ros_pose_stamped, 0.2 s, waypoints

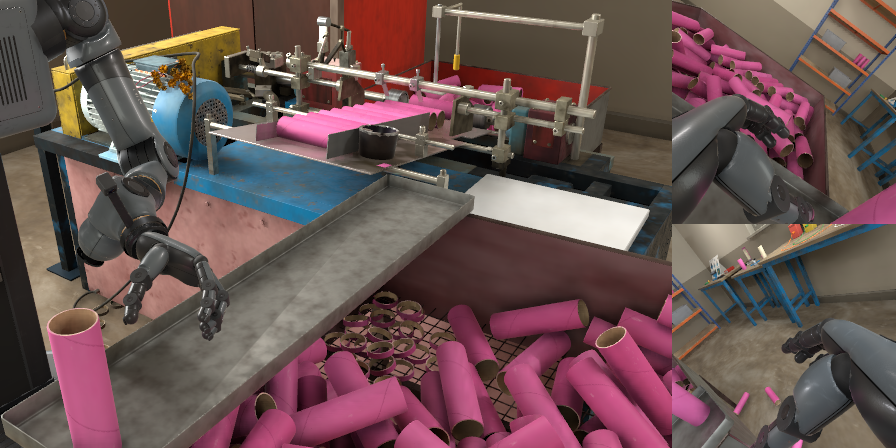R 369 -331 372, 76 47 -45, 49 -87 -8, 96, tips 17 -13 122, 29 106 123, 6 107 125, -18 107 121. L 641 -52 349, 56 -74 -37, -79 -62 4, 74, tips 17 -1 124, 28 -92 125, 6 -92 124, -17 -92 121. Base. Camera 1272 -493 847, -57 69 -45, 77 63 -1
right_pose: {position: {x: 0.3692, y: -0.3308, z: 0.3720}, orientation: {x: -0.829, y: -0.194, z: -0.498, w: 0.164}}
right_gripper: {position: 0.0960}
right_thumb: {thumb_x: 0.0168, thumb_y: -0.0127, thumb_z: 0.1219}
right_index: {index_x: 0.0291, index_y: 0.1060, index_z: 0.1235}
right_middle: {middle_x: 0.0056, middle_y: 0.1070, middle_z: 0.1246}
right_ring: {ring_x: -0.0180, ring_y: 0.1068, ring_z: 0.1211}
left_pose: {position: {x: 0.6411, y: -0.0519, z: 0.3490}, orientation: {x: 0.749, y: -0.350, z: 0.499, w: 0.262}}
left_gripper: {position: 0.0739}
left_thumb: {thumb_x: 0.0167, thumb_y: -0.0013, thumb_z: 0.1235}
left_index: {index_x: 0.0277, index_y: -0.0917, index_z: 0.1249}
left_middle: {middle_x: 0.0056, middle_y: -0.0918, middle_z: 0.1243}
left_ring: {ring_x: -0.0166, ring_y: -0.0917, ring_z: 0.1212}
base: {forward: 0.0000, left: 0.0000, turn_left: 0.000}

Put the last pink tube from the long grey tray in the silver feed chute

right_pose: {position: {x: 0.3692, y: -0.3305, z: 0.3718}, orientation: {x: -0.829, y: -0.195, z: -0.498, w: 0.164}}
left_pose: {position: {x: 0.6273, y: -0.0966, z: 0.3465}, orientation: {x: 0.719, y: -0.365, z: 0.522, w: 0.278}}
left_gripper: {position: 0.0741}
left_thumb: {thumb_x: 0.0167, thumb_y: -0.0007, thumb_z: 0.1235}
left_index: {index_x: 0.0281, index_y: -0.0918, index_z: 0.1249}
left_middle: {middle_x: 0.0056, middle_y: -0.0925, middle_z: 0.1243}
left_ring: {ring_x: -0.0171, ring_y: -0.0918, ring_z: 0.1212}
